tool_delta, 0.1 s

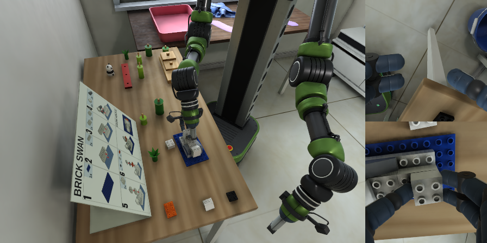R 36 650 495, -3 100 8, -35 -8 93, 25, tips 0 -20 142, 12 22 146, -12 22 147. L 314 666 178, 1 100 1, -79 2 -61, 42, tips 0 30 129, 12 -29 131, -12 -29 131. Base. Camera 1464, 2 76 65, 100 -2 0

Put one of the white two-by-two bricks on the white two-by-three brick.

R500502502497500500485t500509498i500490497m500490498 L500501501500500500501t500501500i500499500m500500500 B500500500
